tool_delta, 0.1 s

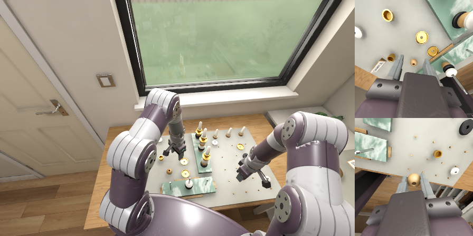R 328 742 277, 1 100 0, 85 -1 52, 34. L -2 770 417, 0 100 -1, 66 -1 -75, 54. Base. Camera 906, 0 74 67, 100 0 0

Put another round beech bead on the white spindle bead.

R530457485501500501490 L503448513499500500500 B500500500
